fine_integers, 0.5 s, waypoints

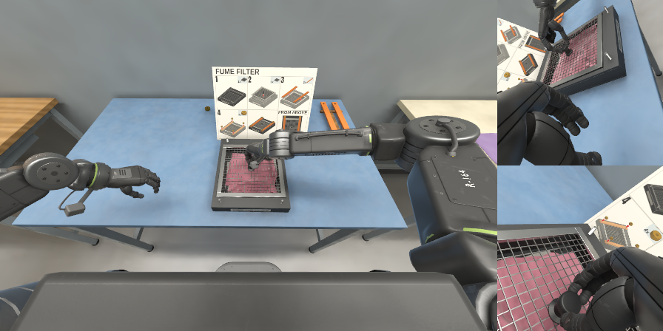R 490 -13 75, -5 8 -100, 86 51 0, 18, tips 13 24 104, 20 56 106, 5 53 104, -8 36 47, -18 35 43. L 342 301 132, 0 0 -100, -49 87 0, 28, tips 13 -19 105, 18 -59 105, 4 -59 105, -10 -59 102, -23 -61 91. Base. Head 0 55. Camera 126 2 583, 57 0 -82, 0 -100 0
49011,-1266,7550,-15120,-26627,-659,1798,1300,2383,10442,2023,5609,10585,532,5271,10412,-834,3587,4697,-1801,3474,4275,34170,30092,13214,-7992,30366,-31,2753,1262,-1922,10452,1761,-5931,10525,368,-5939,10532,-1036,-5914,10239,-2284,-6083,9149,0,0,0,9,9596

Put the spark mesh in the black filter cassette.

49041,-1256,7094,-15121,-26631,-664,2253,1281,2104,10458,2040,5887,10611,531,5551,10425,-879,3531,4739,-1768,3475,4270,34164,30104,13212,-7990,30360,-17,2771,1261,-1929,10452,1764,-5935,10524,379,-6029,10530,-1034,-5918,10236,-2280,-6087,9146,4,5,1,6,9596
